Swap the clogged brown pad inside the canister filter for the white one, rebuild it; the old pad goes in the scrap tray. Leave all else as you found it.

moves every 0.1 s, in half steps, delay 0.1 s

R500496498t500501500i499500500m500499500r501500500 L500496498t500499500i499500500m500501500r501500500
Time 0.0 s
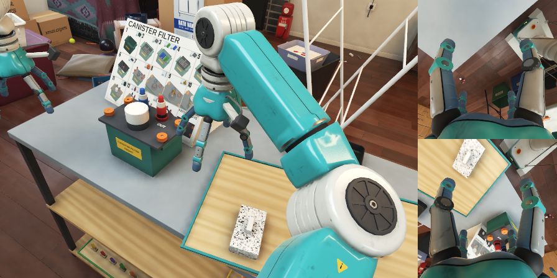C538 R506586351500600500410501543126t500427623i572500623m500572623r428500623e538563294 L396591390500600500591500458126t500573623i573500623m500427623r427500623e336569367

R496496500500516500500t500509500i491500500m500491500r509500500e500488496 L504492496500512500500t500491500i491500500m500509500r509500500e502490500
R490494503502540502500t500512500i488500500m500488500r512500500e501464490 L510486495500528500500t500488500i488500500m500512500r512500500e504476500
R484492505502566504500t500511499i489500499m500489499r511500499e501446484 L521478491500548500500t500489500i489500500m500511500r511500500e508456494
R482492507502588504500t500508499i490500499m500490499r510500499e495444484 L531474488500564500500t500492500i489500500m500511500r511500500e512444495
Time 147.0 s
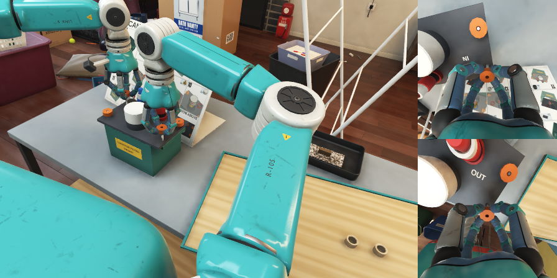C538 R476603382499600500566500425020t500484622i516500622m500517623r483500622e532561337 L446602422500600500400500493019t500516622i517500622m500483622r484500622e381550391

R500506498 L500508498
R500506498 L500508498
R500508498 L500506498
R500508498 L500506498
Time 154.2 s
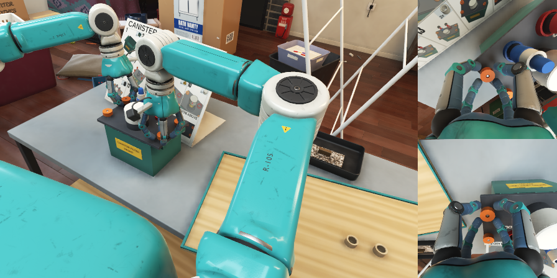C538 R477608383499600500459500591033t500476623i523500623m500523623r477500623e533557336 L445606422515598491596483480033t500524623i524500623m500477623r477500623e374566395

R498498498502388500500e500508502 L500496498483388511500t500500501
R500498498502386500500 L500496498485388511500
R500496498502386500500 L498498498483386511500
R500496498500386500500 L500496498483386511500
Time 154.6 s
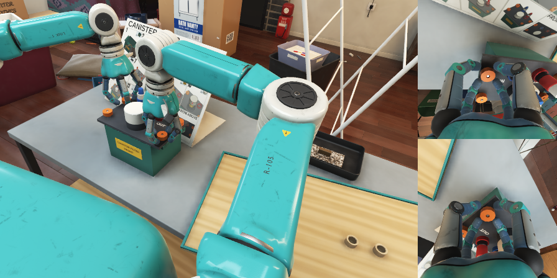C538 R477608383499600500404499528033t500476623i523500623m500523623r476500623e533559337 L445606422515598491578494562034t500524623i524500623m500476623r477500623e374564394

R500498498500386498500e500506500 L500496498483388511500
R498498498502388500500 L498498498483388511500
R498496498502388500500 L498498498485388511500
R500498498502386500500 L500498498485388511500e496484496
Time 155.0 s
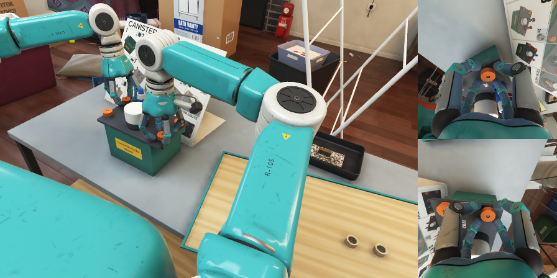C538 R477608383499600500416499445033t500476623i523500623m500523623r476500623e533561337 L445606422515599491504508600034t500524623i524500623m500476623r477500623e374562394

R500498498502386500500 L500496500483386509500
R498498498502388500500 L500496500483388509500
R498498498500386498500e500504500 L500498498483388511500
R500496498500386498500 L498496498483388511500
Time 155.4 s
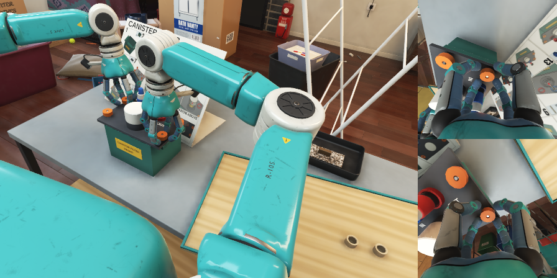C538 R476608382500600500487500401033t500476623i523500623m500523623r476500623e533563337 L446606422515598491427517567034t500524623i524500623m500476623r477500623e374560394

R500496498502386500500 L498496498483386511500
R498496498502388502500e504504498 L500496498483388509500
R500498498500418500500 L500498498488418507500
R500498500500464500500 L498496498496464504500
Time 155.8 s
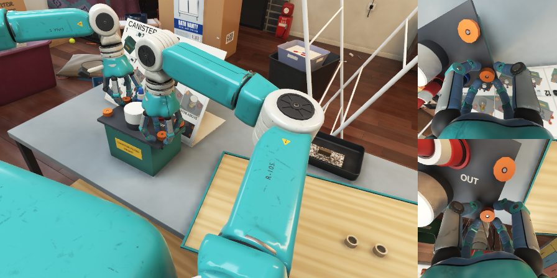C538 R477608382500600500560500420033t500476623i523500623m500523623r476500623e533564337 L445606422515598491401515495034t500524623i524500623m500476623r477500623e374557393

hold
L500496500500498500500
hold
Rt500502499r501500500 Lt500498500i499500500r501500500
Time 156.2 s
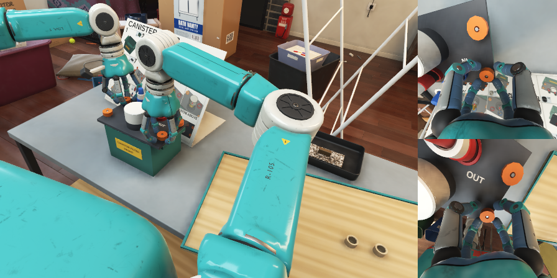C538 R477608383499600500563500423033t500476623i523500623m500523623r476500623e533564337 L445606422515598491401514490034t500524623i524500623m500476623r477500623e374557393

R500496498500506500500t500506499i496500500m500496500r505500500 L500498498502508500500t500494500i494500500m500504500r505500500
R500492498500516500500t500505500 L500498498502518498500
R498492498500530498500t500504500m500496500r505500500 L498498498504530496500t500495500i494500500m500505500r505500500
R498496498500542498500t500503500i496500500m500496500r504500500 L498498498506540496500m500505500
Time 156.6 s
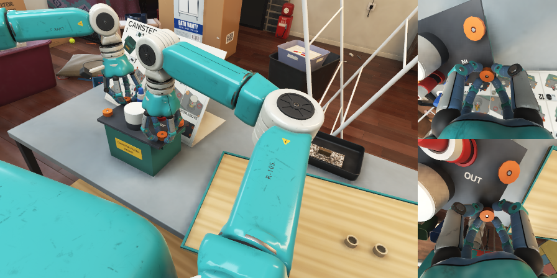C538 R477607382500600500553500415025t500482623i520500623m500520623r481500623e533564337 L445606422515598491401515503025t500518624i519500624m500480623r481500623e374558393

R498498498500562500500t500503499i496500499m500496499r505500498 L498496498508562494500t500496498i495500498m500504498r505500498
R500498498500588500500t500506497i491500496m500491496r509500495 L500496498512588493500t500493497i490500495m500508496r509500496
R500498498500604500500r509500496e504490496 L500498498517602491500t500495497i493500496m500505497r507500497
R500496498500610500500i493500497 L500496498517608489500t500496498i494500497m500505498
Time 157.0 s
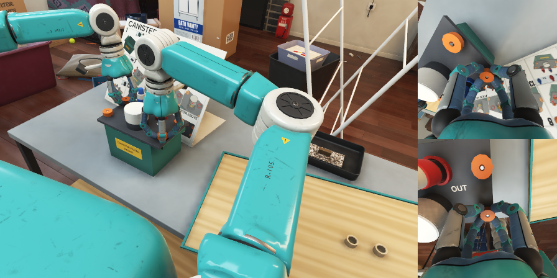C538 R476607382500600500494500400020t500484622i517500622m500517622r483500622e533563337 L445606422515599491422517561021t500516623i516500623m500482622r483500623e374560394

R500496498500610500500 L500496498515608489500t500495497i493500497m500507497r508500496
R500496498500610500500 L500496498517608489500
R500496498498610500500 L500496496517610489500
R498496498498610500500e496488500 L500496496517608491500r509500496
